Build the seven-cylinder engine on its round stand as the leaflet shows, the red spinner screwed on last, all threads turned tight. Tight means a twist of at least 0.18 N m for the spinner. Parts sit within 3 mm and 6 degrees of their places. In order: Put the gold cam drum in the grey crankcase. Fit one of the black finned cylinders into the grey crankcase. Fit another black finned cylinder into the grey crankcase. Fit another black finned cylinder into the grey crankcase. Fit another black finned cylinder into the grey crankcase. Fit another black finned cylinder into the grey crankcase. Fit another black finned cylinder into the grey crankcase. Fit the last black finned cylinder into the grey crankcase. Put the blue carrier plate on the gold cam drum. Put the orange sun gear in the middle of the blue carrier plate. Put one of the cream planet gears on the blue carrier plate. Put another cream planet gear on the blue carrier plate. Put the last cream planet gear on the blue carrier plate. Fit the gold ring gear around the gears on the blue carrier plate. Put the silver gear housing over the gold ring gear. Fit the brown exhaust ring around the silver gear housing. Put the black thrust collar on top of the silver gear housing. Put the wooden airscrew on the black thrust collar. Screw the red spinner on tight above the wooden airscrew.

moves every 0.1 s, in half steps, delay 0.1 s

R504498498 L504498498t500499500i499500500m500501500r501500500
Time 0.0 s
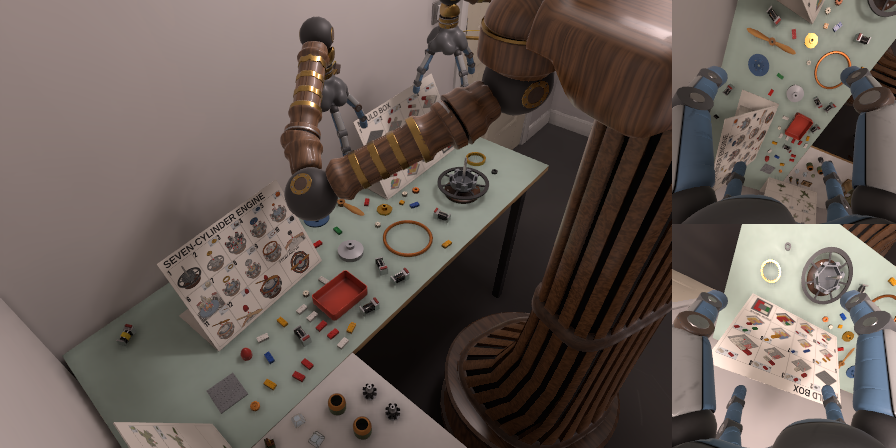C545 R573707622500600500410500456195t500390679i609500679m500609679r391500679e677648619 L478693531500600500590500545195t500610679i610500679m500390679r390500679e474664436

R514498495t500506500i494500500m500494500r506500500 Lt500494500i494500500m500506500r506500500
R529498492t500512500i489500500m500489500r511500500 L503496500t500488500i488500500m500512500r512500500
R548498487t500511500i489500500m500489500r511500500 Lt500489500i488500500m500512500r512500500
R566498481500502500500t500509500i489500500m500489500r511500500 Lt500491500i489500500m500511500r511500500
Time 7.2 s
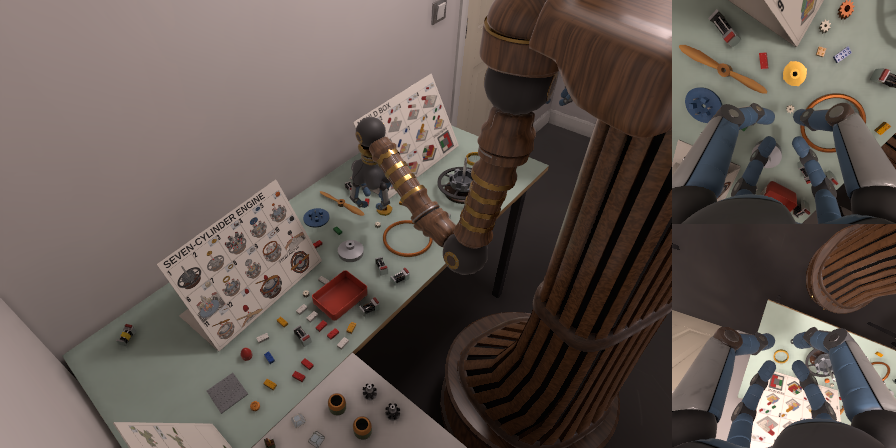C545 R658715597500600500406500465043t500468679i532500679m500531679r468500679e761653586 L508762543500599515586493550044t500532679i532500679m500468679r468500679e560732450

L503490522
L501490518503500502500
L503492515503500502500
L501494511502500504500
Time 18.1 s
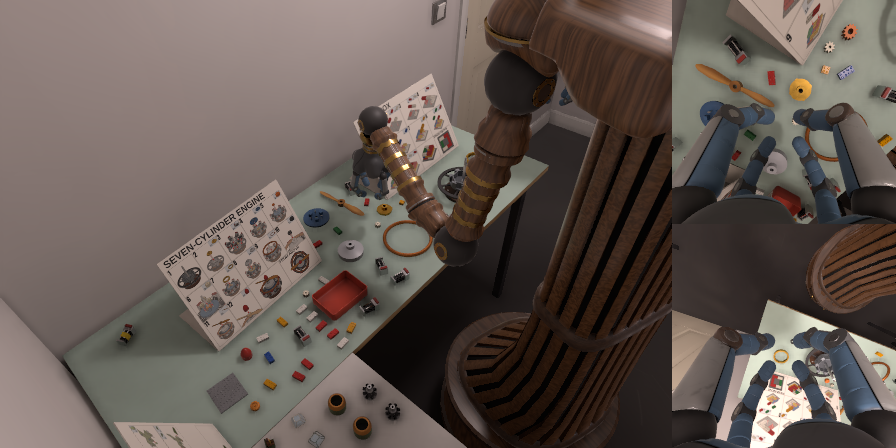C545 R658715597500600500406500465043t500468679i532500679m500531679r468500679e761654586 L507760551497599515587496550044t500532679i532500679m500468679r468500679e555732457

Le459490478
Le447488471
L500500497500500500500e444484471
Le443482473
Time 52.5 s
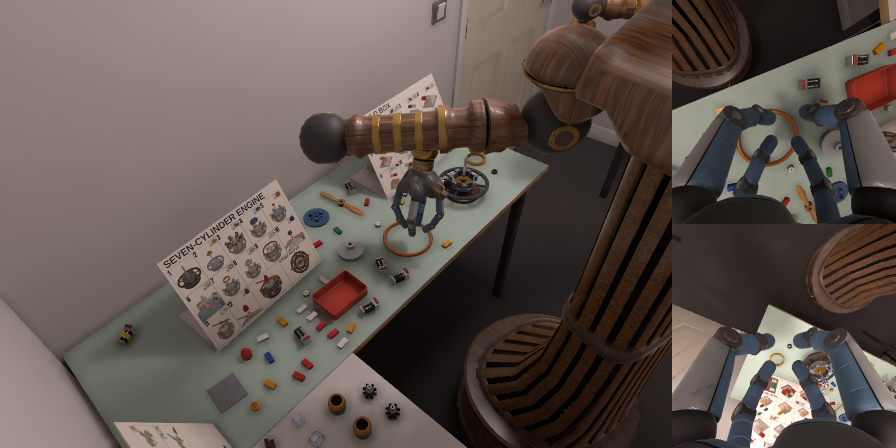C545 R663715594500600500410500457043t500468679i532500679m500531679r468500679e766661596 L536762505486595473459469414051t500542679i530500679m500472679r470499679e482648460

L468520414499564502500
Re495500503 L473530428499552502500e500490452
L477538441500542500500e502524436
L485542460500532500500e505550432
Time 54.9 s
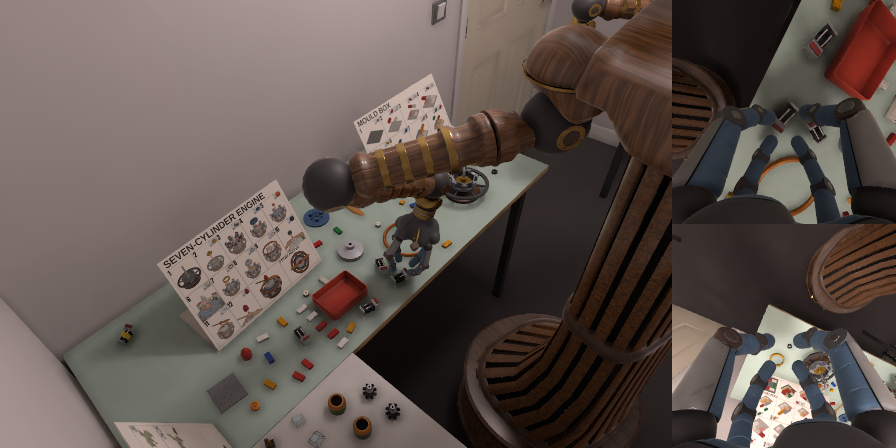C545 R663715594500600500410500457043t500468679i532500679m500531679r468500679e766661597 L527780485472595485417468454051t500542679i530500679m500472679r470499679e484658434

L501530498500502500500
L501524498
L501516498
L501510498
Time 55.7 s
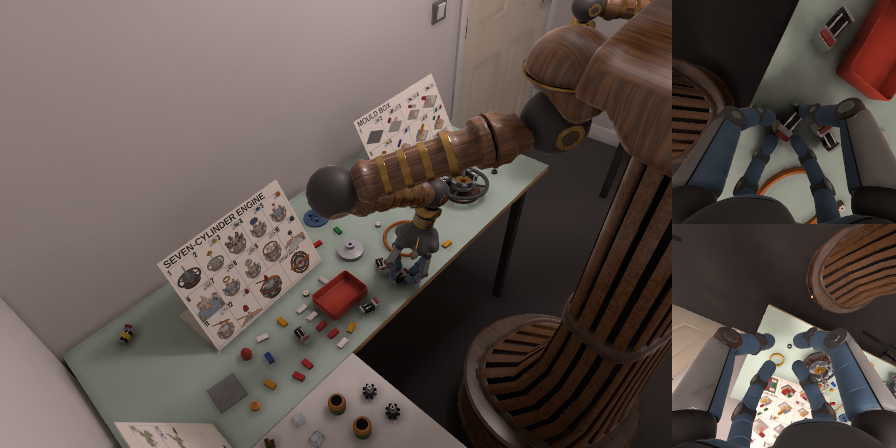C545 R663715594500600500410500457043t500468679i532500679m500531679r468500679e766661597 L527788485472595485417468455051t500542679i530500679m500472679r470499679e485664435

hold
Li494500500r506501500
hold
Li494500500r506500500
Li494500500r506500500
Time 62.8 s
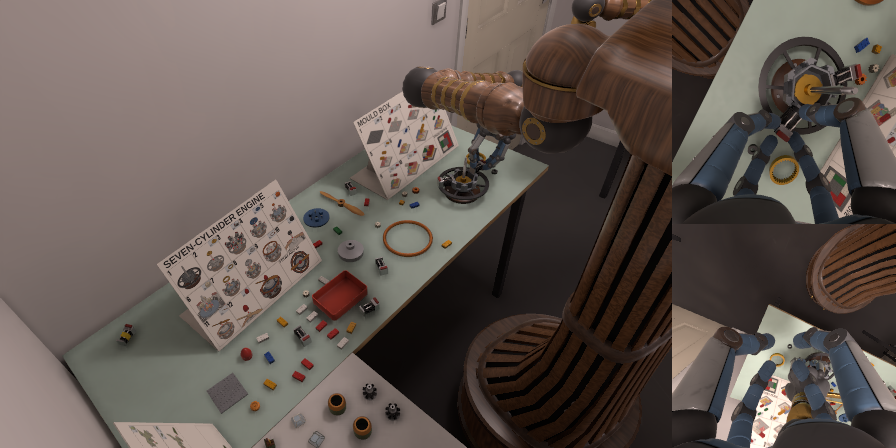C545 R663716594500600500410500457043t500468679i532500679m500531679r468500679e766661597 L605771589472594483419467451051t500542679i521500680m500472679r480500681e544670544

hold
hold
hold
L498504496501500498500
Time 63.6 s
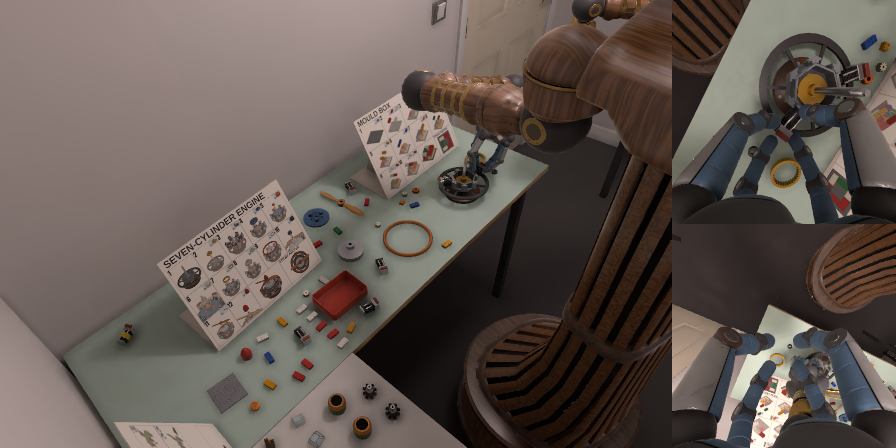C545 R663716594500600500410500457043t500468679i532500679m500531679r468500679e766661597 L605774589473595484419469451051t500542679i520500680m500472679r480500681e543672543

L501510498499500502500
hold
L500500497
hold
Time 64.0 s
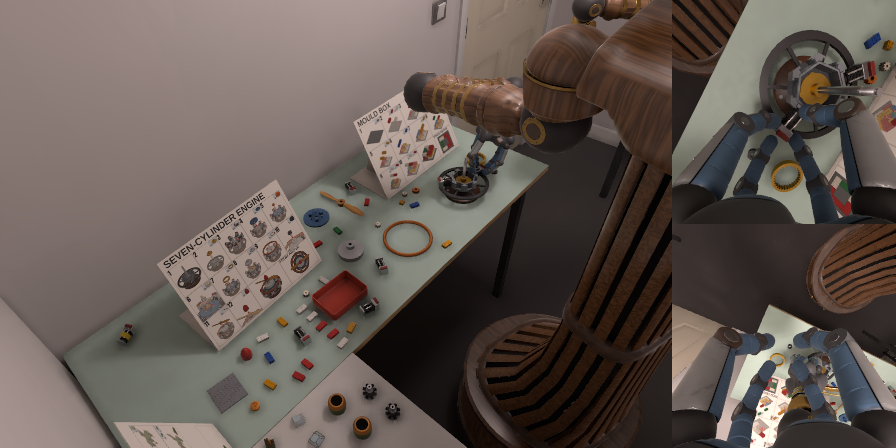C545 R663716594500600500410500457043t500468679i532500679m500531679r468500679e766661597 L605776589472595483419468451051t500542679i520500680m500472679r480500680e545673544

hold
Li506500500r494500500
hold
Li506500500r494500500
Li506500500r494500500
Lt500499500i504500500r496500500
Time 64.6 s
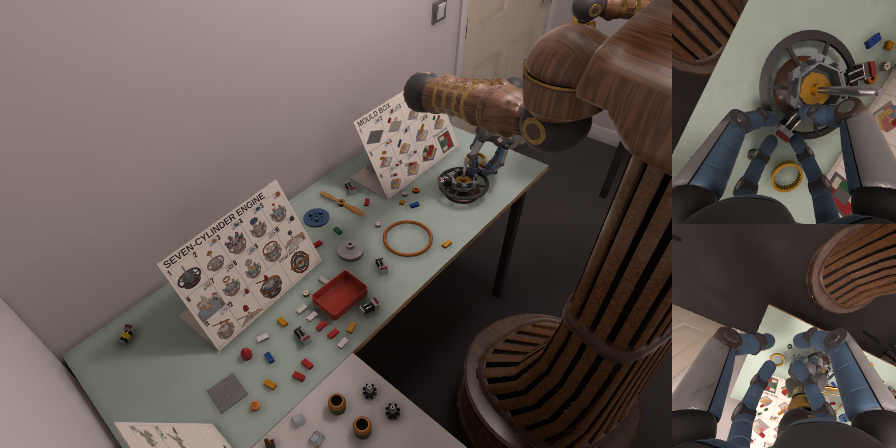C545 R663716594500600500410500457043t500468679i532500679m500531679r468500679e766661597 L605776589472595483419468451051t500542679i525500680m500472679r475500680e545673544

Li502500500r498500500
hold
hold
hold
L500480497
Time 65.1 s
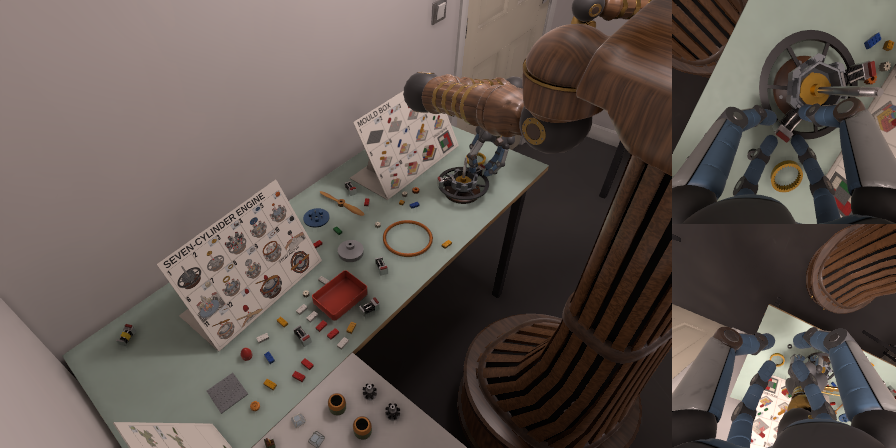C545 R663716594500600500410500457043t500468679i532500679m500531679r468500679e766661597 L605776589472595483419468451050t500542679i529500680m500472679r471500680e545673544

L500460497e495478503
L497438498500502500500e488460506
L492422494500506500500t500501500i501500499r499500499e483454505
L480404490500514500500e465444496
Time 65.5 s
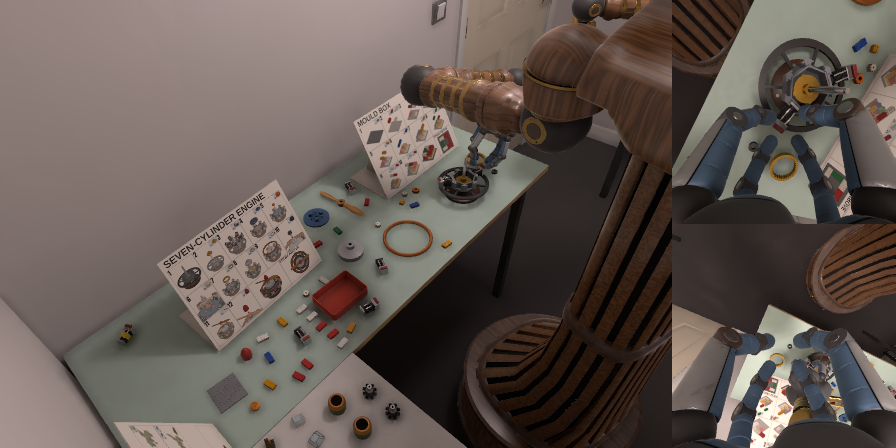C545 R663716594500600500410500457043t500468679i532500679m500531679r468500679e766661597 L605766589472595484418468452050t500542679i529500680m500472679r471500680e543668544

L462396483500522500500e456438488
L433406473499526502500e434434471
L410422465497528500500e421436455
L394446460497532500500e413450439
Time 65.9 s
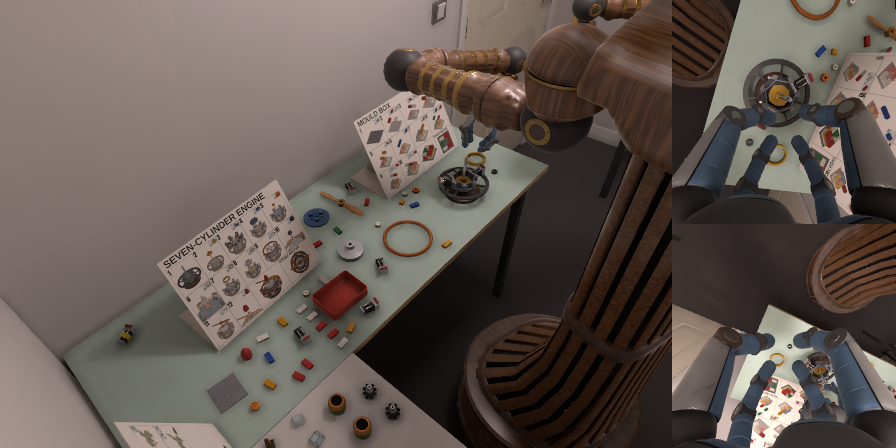C545 R663716594500600500410500457043t500468679i532500679m500531679r468500679e766661597 L594746585470595490411468467051t500543679i529500679m500472679r471500679e531654540

L384464457499536502500e408454426
L381480455499538502500e411460415
L379490453499538502500e416462409
L381496447499540502500e419462399
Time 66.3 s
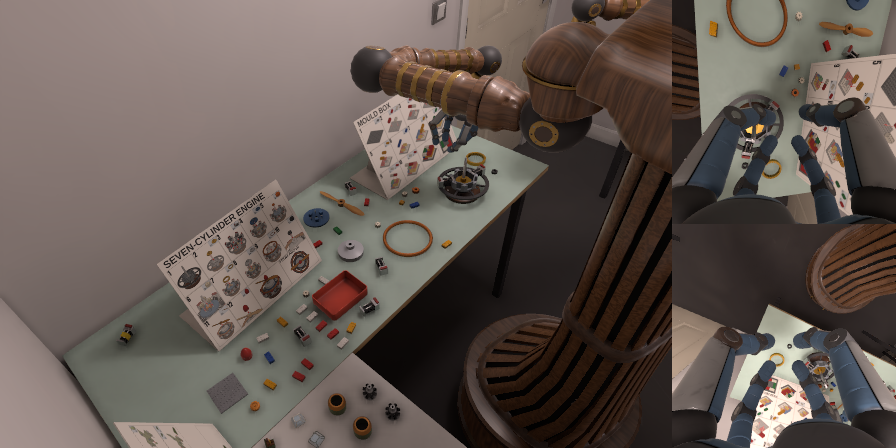C545 R663715595500600500410500457043t500468679i532500679m500531679r468500679e766661596 L569738576468595498405468493051t500543679i530500679m500472679r470500679e511644524

L386500438497542500500e422470385
L392496430500544500500e431462377
L398500420500544500500e438458368
L408500410500544500500e449458361
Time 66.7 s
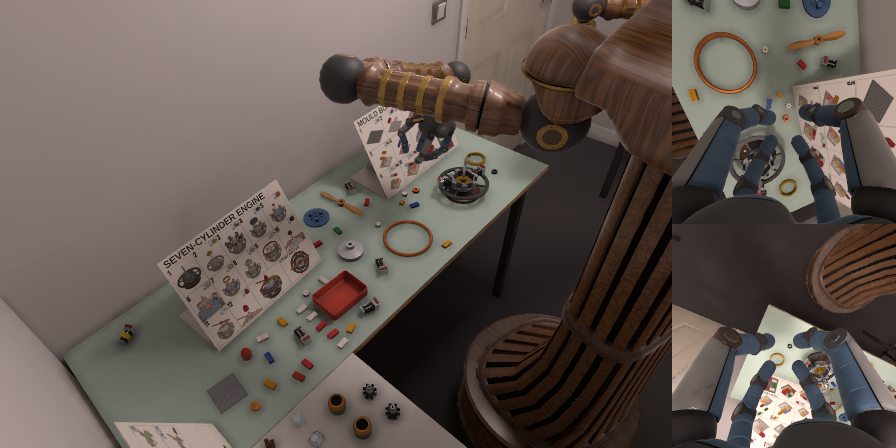C545 R663716594500600500410500457043t500468679i532500679m500531679r468500679e766661596 L544739563469595509408468524051t500543679i530500679m500472679r470500679e493635498

L415500401500544500500e459454351
L427498392500544500500e469448341
L439498383500544500500e487450342
L450500379500542500500e499448339
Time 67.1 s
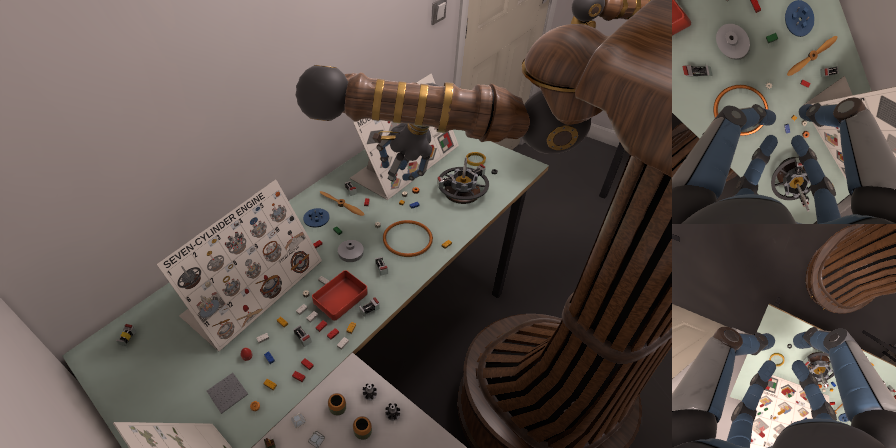C545 R663716594500600500410500457043t500468679i532500679m500531679r468500679e766661596 L526739542474595519422468554051t500543679i530500679m500472679r470500679e484624465

L459502377500542500500e514444346
L467510377500540500500
L471522378500538500500
L472540384500536500500
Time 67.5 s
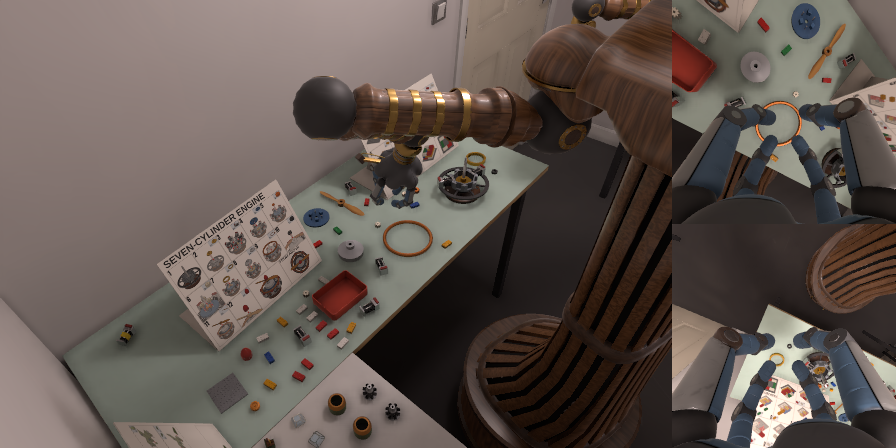C545 R663715594500600500410500457043t500468679i532500679m500531679r468500679e766661596 L518741515480595526443467576051t500543679i530500679m500472679r470500679e486612430

L474558393498534499500e531500402
L480578416498530499500e519544414
L485588438500526500500e509568436
L489588459500520500500e499568469
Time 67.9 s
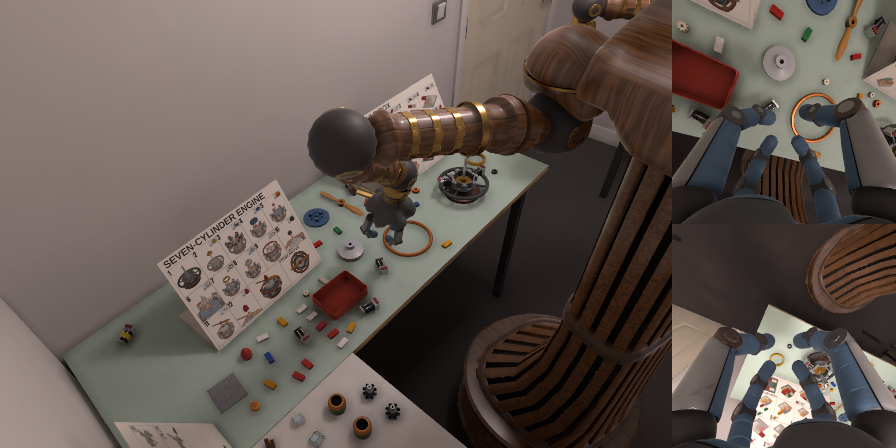C545 R663715594500600500410500457043t500468679i532500679m500531679r468500679e766661596 L513755494488595530464468588051t500543679i530500679m500472679r470500679e493614406

L494580475500516500500e492560494
L499566489500512500500e490554510
L501552496499508502500e491546505
L502536497e493536505
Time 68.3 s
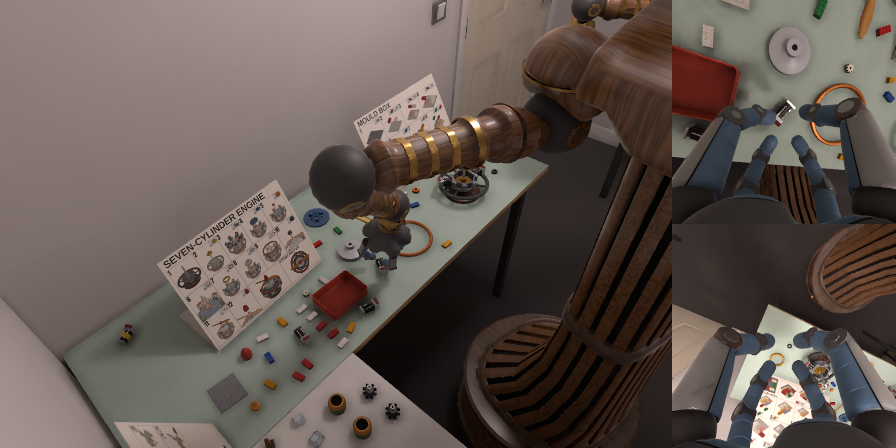C545 R663715594500600500410500457043t500468679i532500679m500531679r468500679e766661597 L511772490492595531475468591051t500543679i530500679m500472679r470500679e492628402

L502522497500502500500e496522505
L503512500e496512505
L501506498e498506503
Le499504504
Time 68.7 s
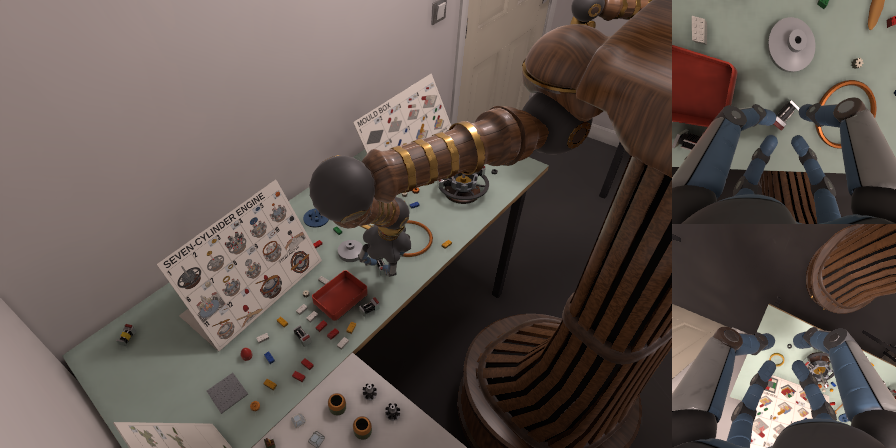C545 R663715594500600500410500457043t500468679i532500679m500531679r468500679e766661596 L511777490492595531476468592051t500543679i530500679m500472679r470500679e491633402

hold
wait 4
L503498500
L504498501
hold
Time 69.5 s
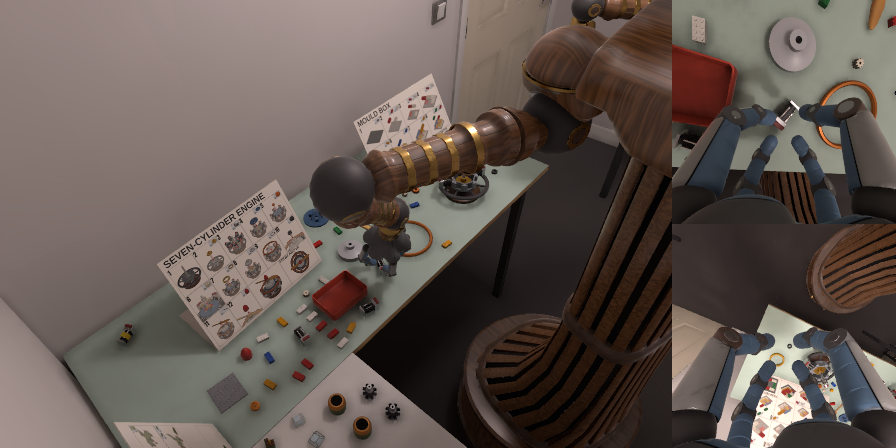C545 R663715594500600500410500457043t500468679i532500679m500531679r468500679e766661597 L511777490492595531476468592051t500543679i530500679m500472679r470500679e491634402

hold
hold
L503510502
L503520505
L502528504
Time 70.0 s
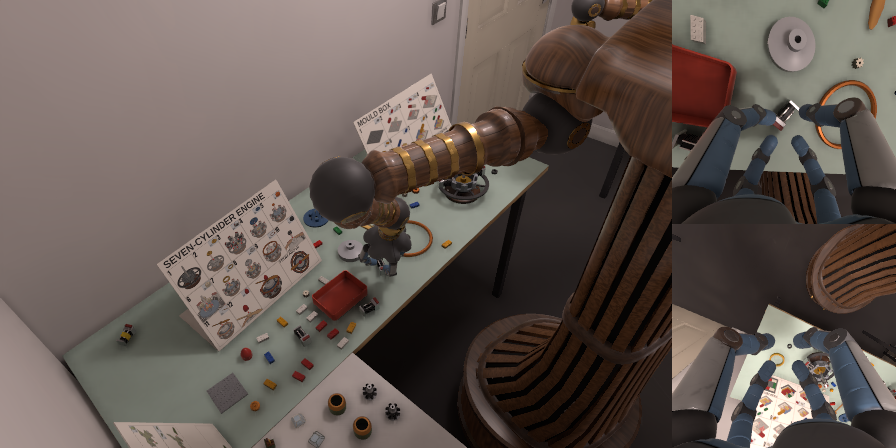C545 R663715594500600500410500457043t500468679i532500679m500531679r468500679e766661597 L512778490492595531476468592051t500543679i530500679m500472679r470500679e491635402

L502532501e500538500
L502530501e503540492
L501524498499500502500e505538494
L500516497e504526495
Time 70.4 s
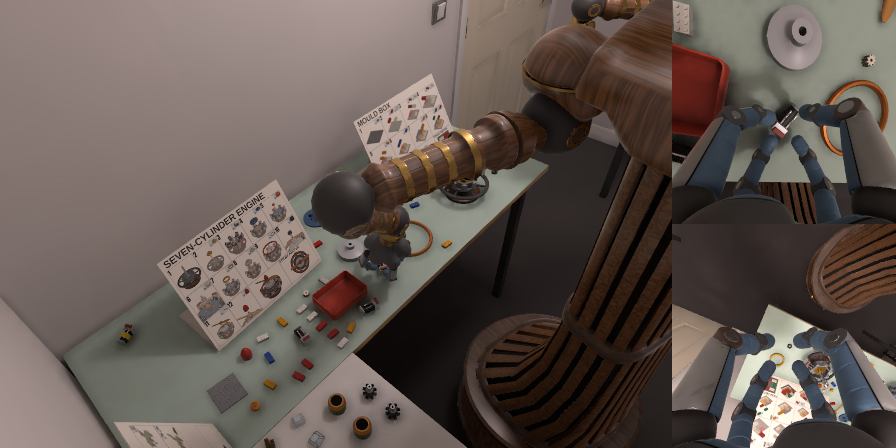C545 R663715594500600500410500457043t500468679i532500679m500531679r468500679e766661597 L512785491492595531476468592051t500543679i530500679m500472679r470500679e491643402

L501510498e501514498
L503504500e500510503
L503504500e499506502
Le499502502
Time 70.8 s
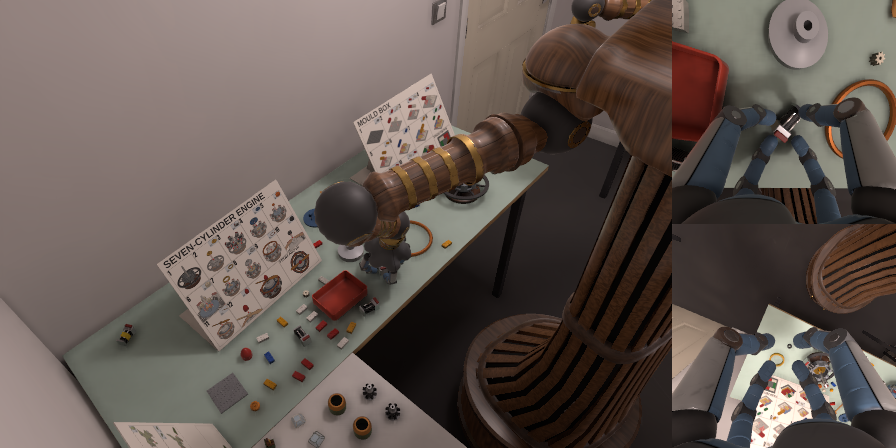C545 R663715594500600500410500457043t500468679i532500679m500531679r468500679e766661596 L512788491492595531476468592051t500543679i530500679m500472679r470500679e492647401

hold
Lt500499501
Lt500500501
Li494500500r506500500
Lt500500499
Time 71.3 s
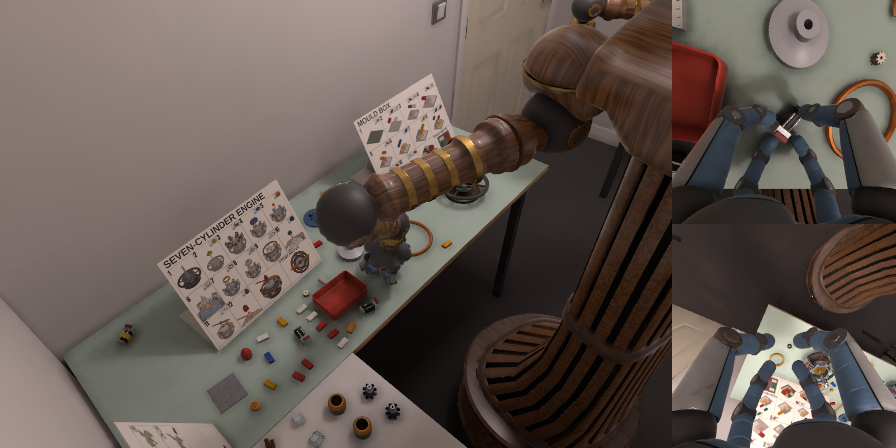C545 R663715594500600500410500457043t500468679i532500679m500531679r468500679e766661596 L512788491492595531476468592050t500542679i530500679m500472679r470500679e492647401

Li494500500r506500500
Li494500500r506500500
Lt500499499i493500499r507500499
Lt500500501i493500499r508500499
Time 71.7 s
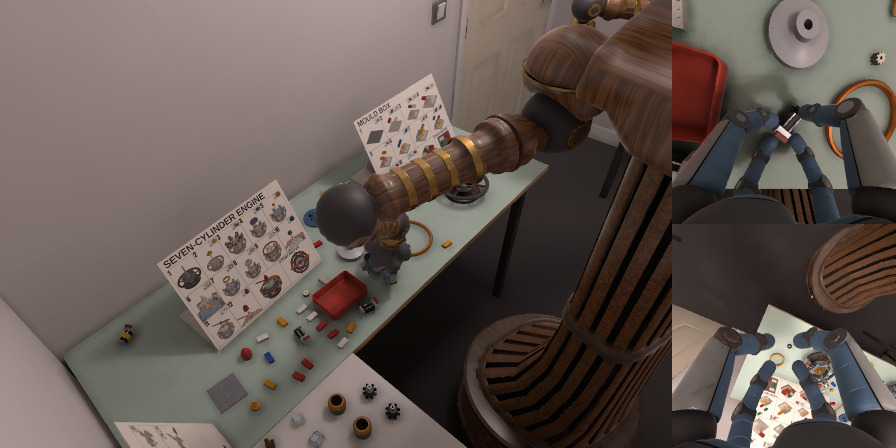C545 R663715594500600500410500457043t500468679i532500679m500531679r468500679e766661596 L512788491492595531476468592050t500542678i523500679m500472679r477500679e492647401

Li492500498r509499498
Li491500498r510499497
Li490500496r510499495
Lt500500499r510499495
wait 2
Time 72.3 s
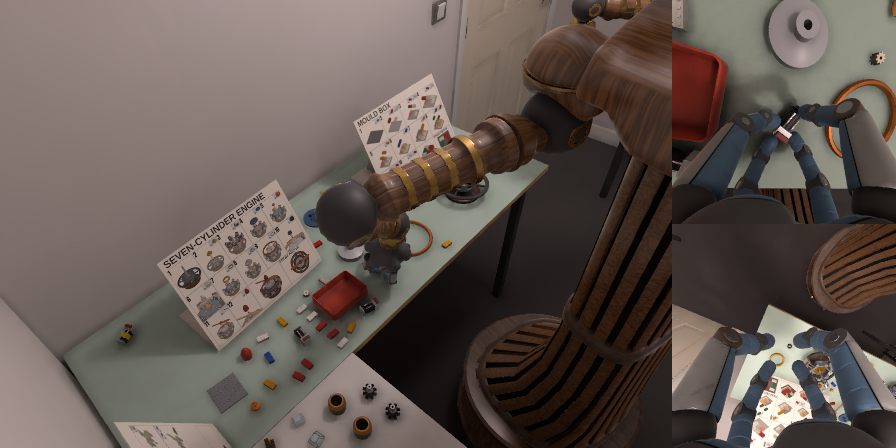C545 R663715594500600500410500457043t500468679i532500679m500531679r468500679e766661596 L512788491492595531476468592050t500542679i521500681m500472679r480500681e492647401

hold
L501488498
L501476498
L503466500
L505458504
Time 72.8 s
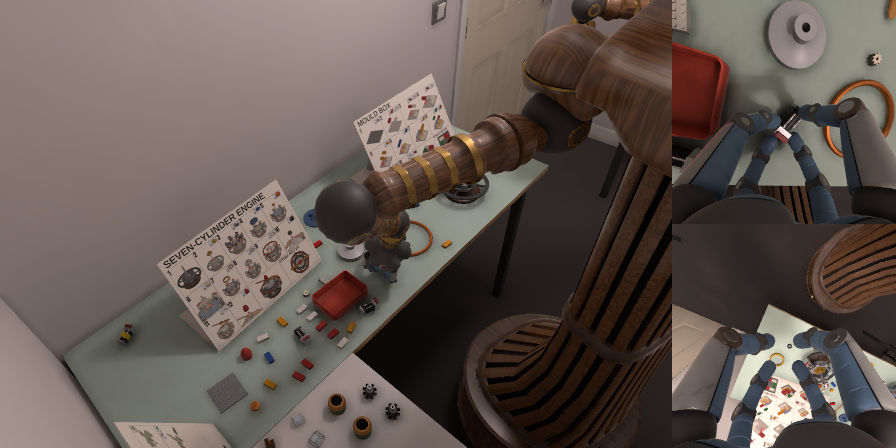C545 R663715594500600500410500457043t500468679i532500679m500531679r468500679e766661596 L512785491492595531476468592050t500542678i521500681m500472679r480499681e492645401

Re499500502 L520448516e495468509
L538444530e492478517
L561450548500498500500e484504530
L579458565e479534547
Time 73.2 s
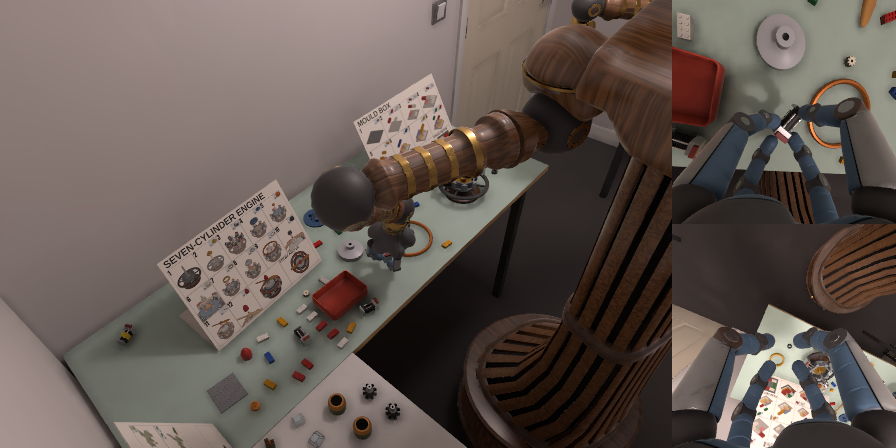C545 R663715594500600500410500457043t500468679i532500679m500531679r468500679e766661597 L516775494492595531476468592050t500542678i521500681m500472679r480499681e491638402

L590468573e475558564
L593476576e476574583
L595480577
L595480577502498501500
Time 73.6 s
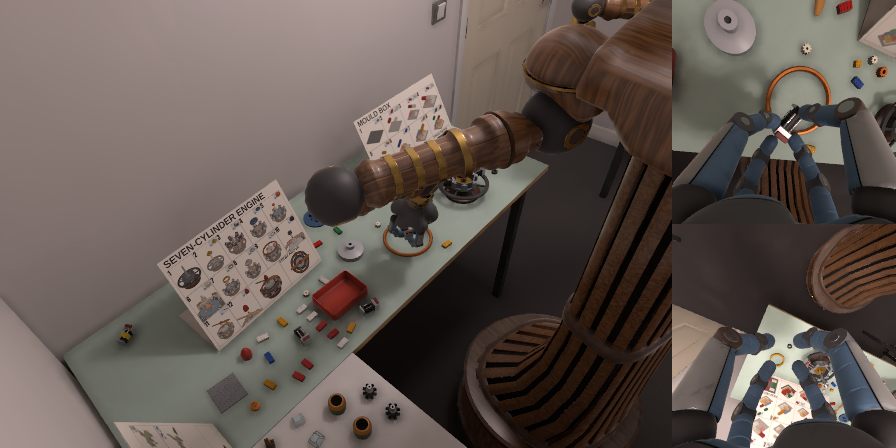C545 R663716594500600500410500457043t500468679i532500679m500531679r468500679e766661597 L535768510492595531475468592050t500542678i521500681m500472679r480499681e487649416

L595480577e493584616
L595482577
L596482575
L596482575503498500500e523572635
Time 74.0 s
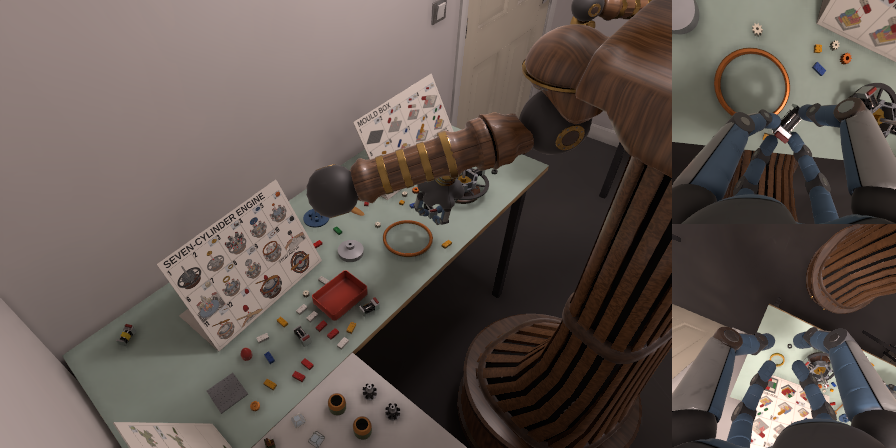C545 R663715594500600500410500457043t500468679i532500679m500531679r468500679e766661597 L555763527491595531475468591050t500542678i521500681m500472679r480499681e485667442

L593480576e536568632
L592482574e545558634
L587488571502500501500e552552625
L580498563e554548609
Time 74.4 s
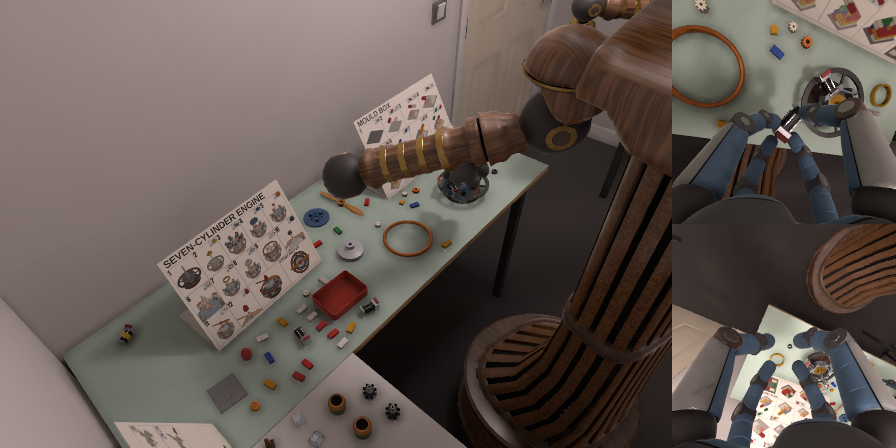C545 R663716594500600500410500457043t500468679i532500679m500531679r468500679e766661597 L576759544491595531473467591050t500542678i521500681m500472679r480499680e492681472

L569508554e552540586
L557518544
L536530528
L519538512503500500500
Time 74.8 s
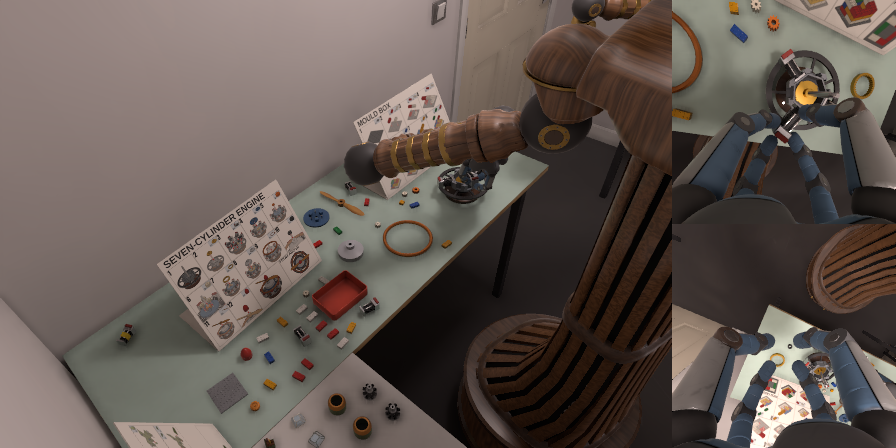C545 R663716595500600500410500457043t500468679i532500679m500531679r468500679e766661597 L591761557490595531473467591050t500542678i521500681m500472679r480499680e504690492

L506530502
L500518497
L498510496
L500506497
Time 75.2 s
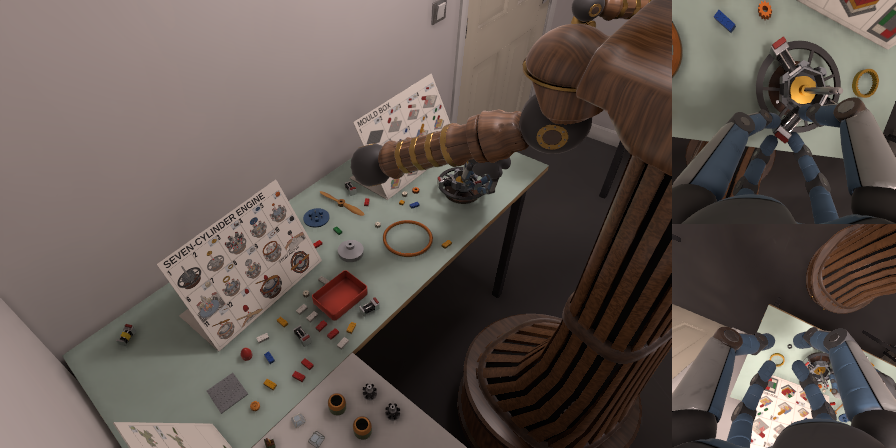C545 R663715594500600500410500457043t500468679i532500679m500531679r468500679e766661597 L594768559490594532473467590050t500542678i521500681m500472679r480499680e507694494

hold
hold
hold
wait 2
L498500496
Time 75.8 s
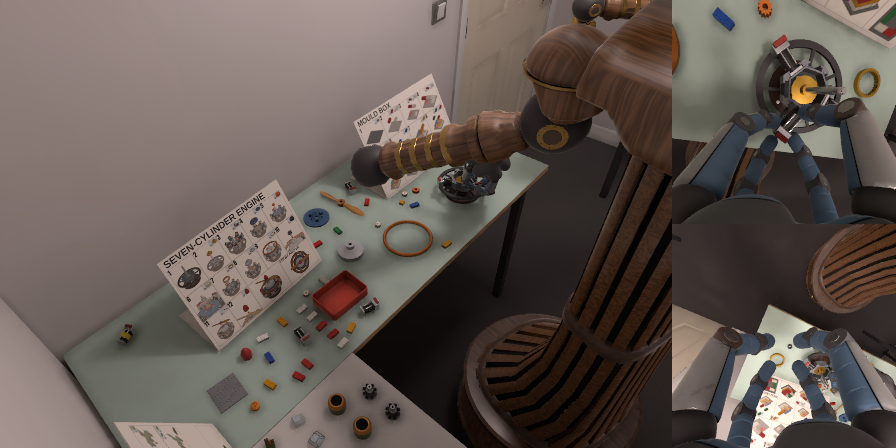C545 R663716594500600500410500457043t500468679i532500679m500531679r468500679e766661596 L594769559490594532473466590050t500542678i521500681m500472679r480499680e507694494

hold
L498498496
hold
hold
hold
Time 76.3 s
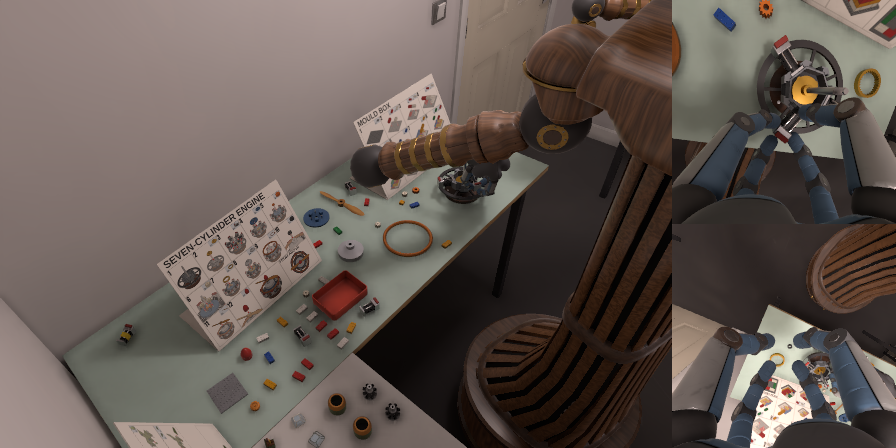C545 R663716594500600500410500457043t500468679i532500679m500531679r468500679e766661596 L594769559490594532473466590050t500542678i521500681m500472679r480499680e506694493

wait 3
L500500497500498500500
L501500498500494500500
L501500498500492500500
L501502498500494500500
L501504498
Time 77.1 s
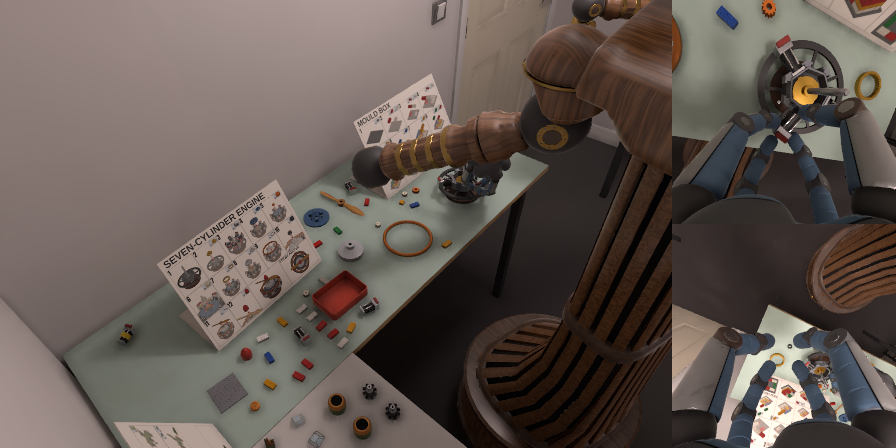C545 R663716594500600500410500457043t500468679i532500679m500531679r468500679e766661596 L594769559489594532470467589050t500542678i521500681m500472679r480499680e507695494

L498506499
L497508498
L498508496
L500506497
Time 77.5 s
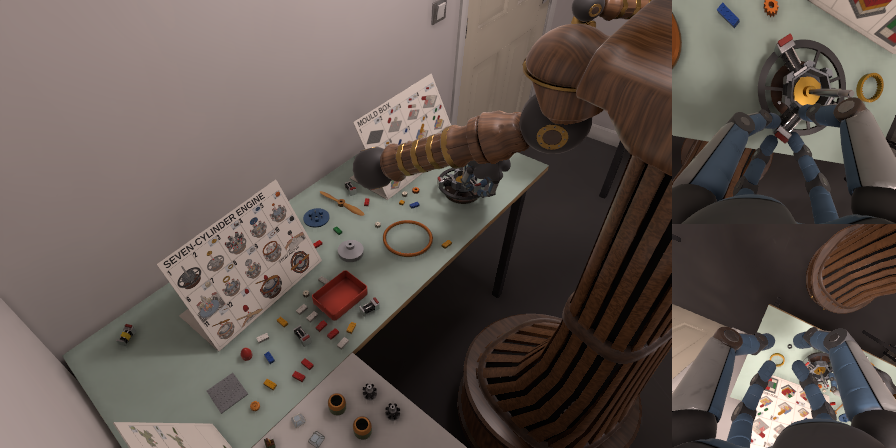C545 R663716594500600500410500457043t500468679i532500679m500531679r468500679e766661596 L594771559489594531469467589050t500542678i521500681m500472679r480499680e508696494

L500504497
L500502497
hold
hold
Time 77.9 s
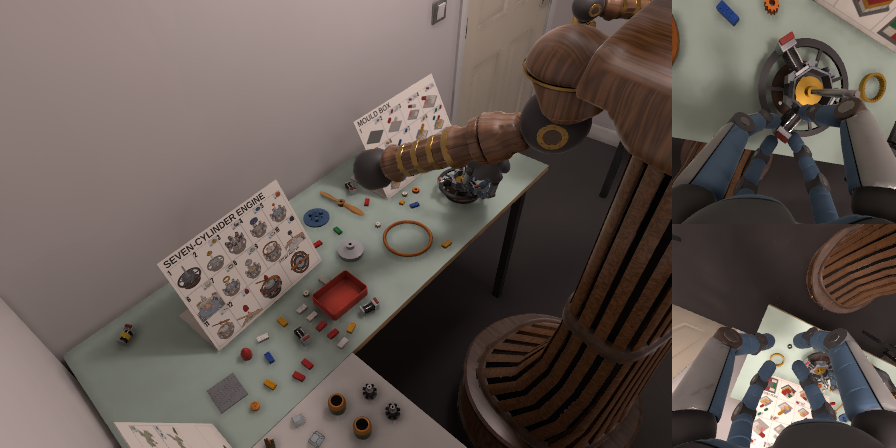C545 R663716594500600500410500457043t500468679i532500679m500531679r468500679e766661596 L594772559489594531469467589050t500542678i521500681m500472679r480499680e508696493

L500504497498500499500
L500510497496500499500
L500514500
L500516500498500499500
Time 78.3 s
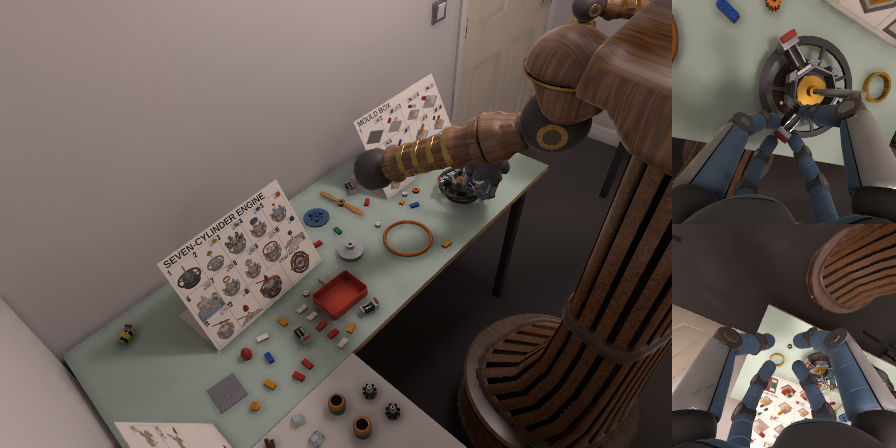C545 R663716594500600500410500457043t500468679i532500679m500531679r468500679e766661596 L594774559489595529469469590050t500542678i521500681m500472679r480499680e508696494

L500514497500500500500
L498510496503500500500
L500506497
hold
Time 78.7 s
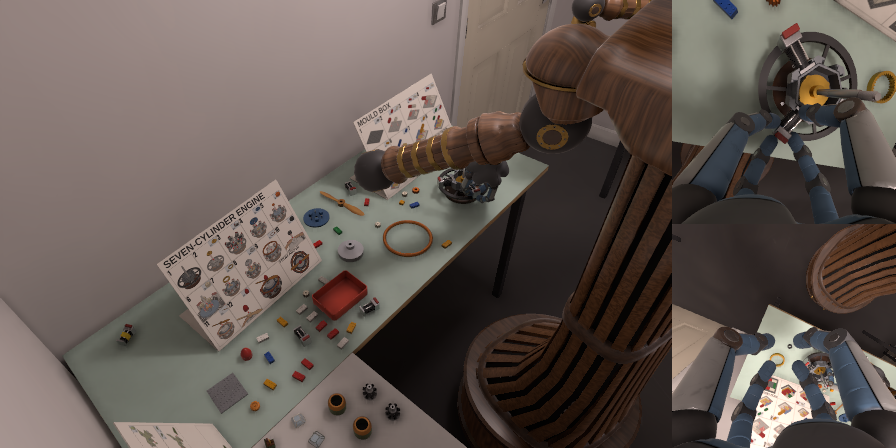C545 R663716594500600500410500457043t500468679i532500679m500531679r468500679e766661596 L594776559489595530469468590050t500542678i521500681m500472679r480499680e509697493

hold
Li506500500r494500500
Lt500500501
Li506500500r494500500
Li505500501r493500501
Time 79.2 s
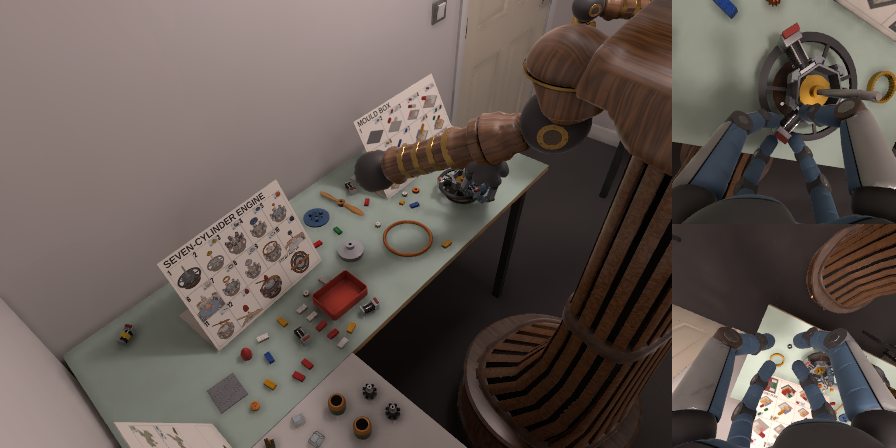C545 R663716594500600500410500457043t500468679i532500679m500531679r468500679e766661596 L594777559489595530469468589050t500542678i524500680m500472679r477499680e509697493

Li501500500r496500500
Lr498500501
L500500497t500500499i498500500
R500498497 Lr501500500
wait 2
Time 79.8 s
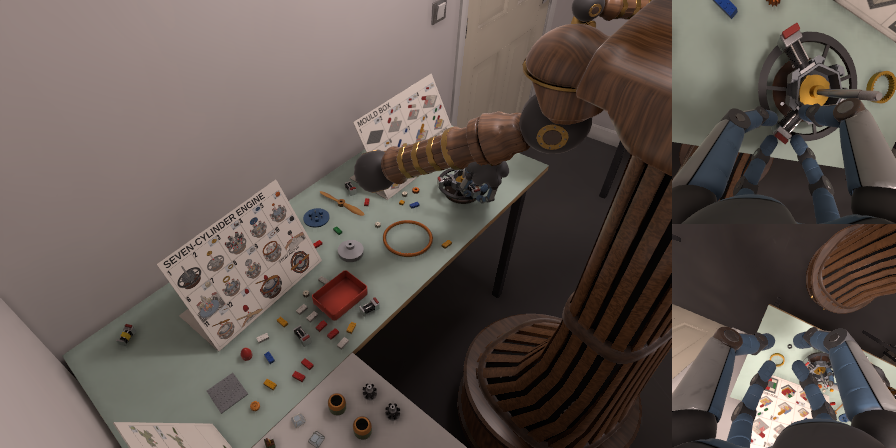C545 R663716594500600500410500457043t500468679i532500679m500531679r468500679e766661596 L594777559489595530469468589050t500542678i526500681m500472679r472499681e509698493

L500480497
L500460497
L497438498500498500500t500500501i502500500r499500500e495486506
L487422500502494501500i503500499r499501499
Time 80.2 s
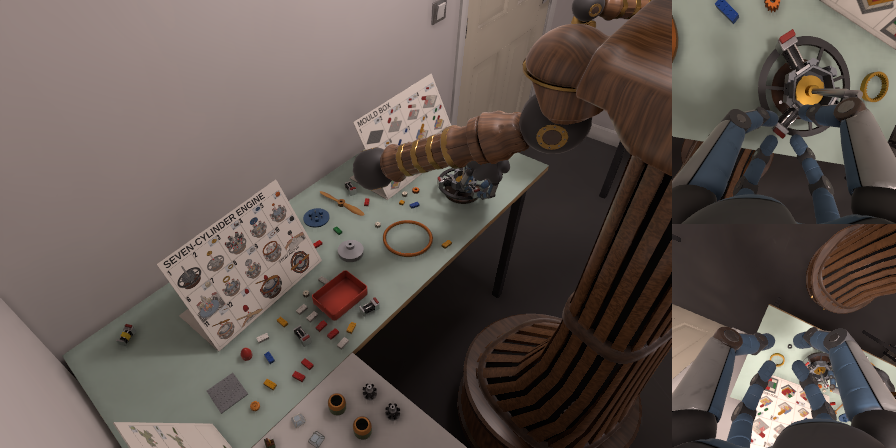C545 R663716594500600500410500457043t500468679i532500679m500531679r468500679e766661596 L594771559489595530469468589050t500542678i525500681m500472679r472499681e508696494

L461414505502488501500i504500499r498501499
L430418511499482502500
L402436515497478500500i502500499r499500499
L384456518500474500500
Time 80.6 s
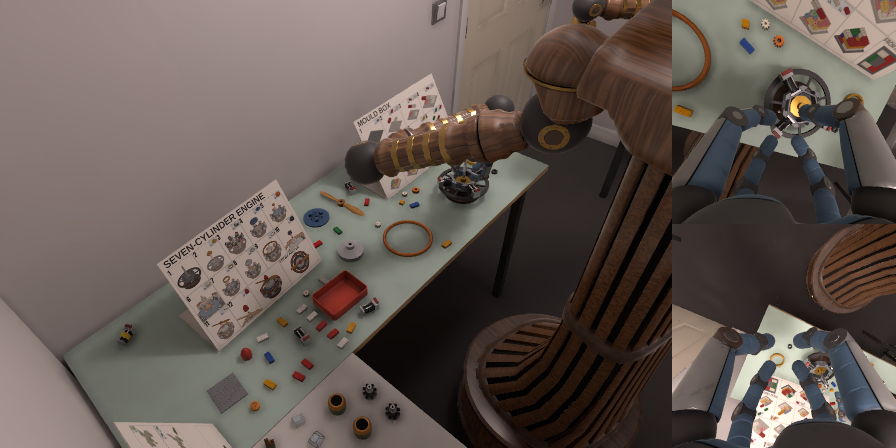C545 R663716594500600500410500457043t500468679i532500679m500531679r468500679e766661596 L583753561486595529460468586050t500542679i529500680m500472679r471500680e503689492

L373472520500472500500
L373482520500470500500e471482439
L376490519502468501500e479490446
L375496516500468503500e484492452
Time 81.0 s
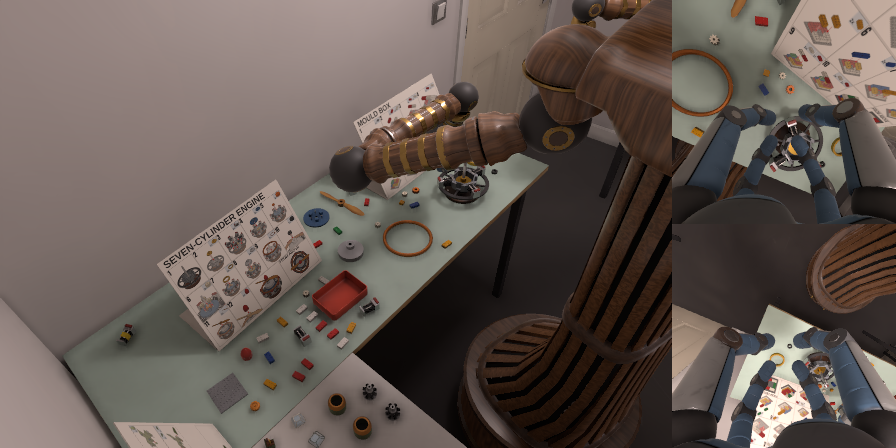C545 R663716594500600500410500457043t500468679i532500679m500531679r468500679e766661596 L556748566481595525442468575050t500542679i529500679m500472679r471500679e494683478

L374496515500466503500e486490459
L373498510500464500500
L372498504502464501500
L372498498502464501500
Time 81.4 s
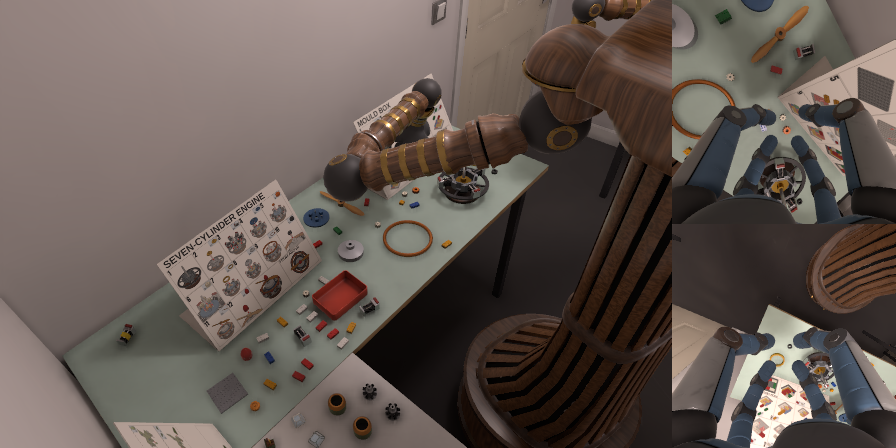C545 R663716594500600500410500457043t500468679i532500679m500531679r468500679e766661596 L527747569475595519424469557050t500542679i529500679m500472679r471500679e491681468

L374498492502462501500
L375498488500462503500
L374498485500462503500
L374496480500462503500
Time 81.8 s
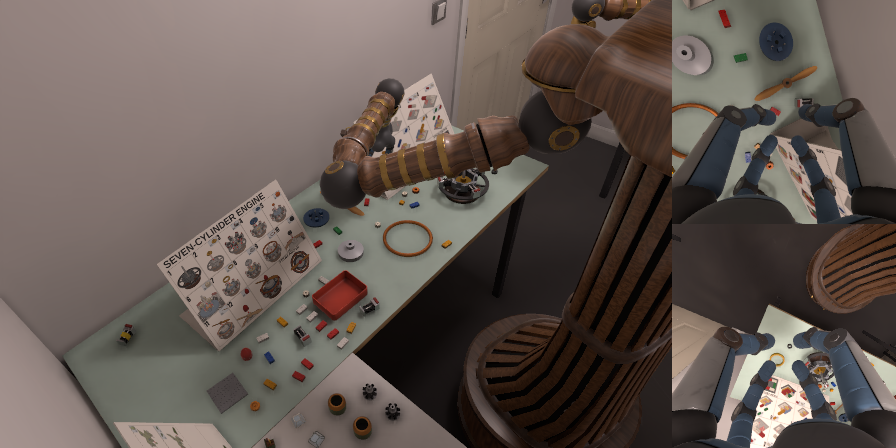C545 R663715594500600500410500457043t500468679i532500679m500531679r468500679e766661596 L499747567470595511411469533050t500542679i529500679m500472679r471500679e490680460

L376496474500464503500
L377498469502464501500
L379498466502464501500e496490489
L380498462500464503500e495486493
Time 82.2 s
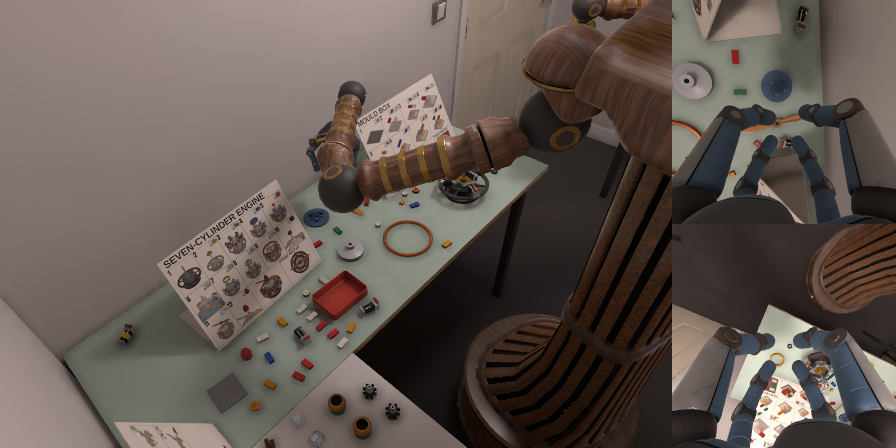C545 R663715594500600500410500457043t500468679i532500679m500531679r468500679e766661596 L471747562469595502405469507050t500542679i529500679m500472679r471500679e489679456

L380502459500466503500e496490499
L381508460500468503500e498494506
L383518461500470503500e500496513
L387530462500472503500e503502522
